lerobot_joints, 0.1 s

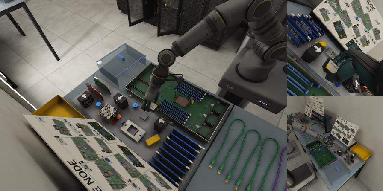R joints 41 35 4 90 43 30 -71, 528 -268 79, 3 -2 -100, 100 0 3, 39, tips 13 14 105, 18 65 105, 3 66 105. Torso joints 502. Base. Camera 821 -34 684, -42 -40 -81, -63 77 -5
{"j1.pos": 40.8, "j2.pos": 34.9, "j3.pos": 3.8, "j4.pos": 90.0, "j5.pos": 43.0, "j6.pos": 29.9, "j7.pos": -71.5, "grip.pos": 49, "thumb_x.pos": 13.1, "thumb_y.pos": 13.7, "thumb_z.pos": 104.6, "index_x.pos": 18.1, "index_y.pos": 65.4, "index_z.pos": 105.3, "middle_x.pos": 3.5, "middle_y.pos": 65.9, "middle_z.pos": 104.9, "t1.pos": 502.1, "forward.pos": 0.0, "left.pos": 0.0, "turn_left.pos": 0.0}

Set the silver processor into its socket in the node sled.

{"j1.pos": 42.9, "j2.pos": 18.8, "j3.pos": 4.6, "j4.pos": 108.5, "j5.pos": 43.6, "j6.pos": 28.6, "j7.pos": -73.8, "grip.pos": 30, "thumb_x.pos": 13.8, "thumb_y.pos": 26.4, "thumb_z.pos": 102.6, "index_x.pos": 17.8, "index_y.pos": 56.8, "index_z.pos": 104.3, "middle_x.pos": 3.5, "middle_y.pos": 60.6, "middle_z.pos": 104.0, "t1.pos": 502.1, "forward.pos": 0.0, "left.pos": 0.0, "turn_left.pos": 0.0}
